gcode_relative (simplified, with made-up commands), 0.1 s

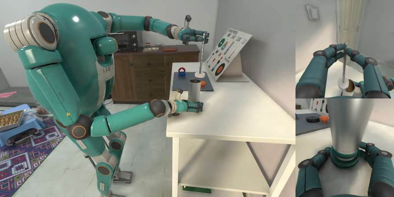R 544 11 796, 68 67 -28, 72 -68 12, 67, tips 0 -43 145, 12 41 146, -12 42 146. L 565 32 1097, 55 -84 -6, -84 -55 1, 3, tips 0 11 145, 12 -9 146, -12 -9 146. Base. Camera 459 -687 1205, -18 86 -47, 98 16 -7

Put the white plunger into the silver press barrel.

T1 G91 G1 X0.0 Y0.0 Z0.0 A0.0 B0.0 C0.0 S64.3
T2 G91 G1 X-8.9 Y-3.5 Z-2.5 A0.4 B-0.3 C-0.1 S0.0
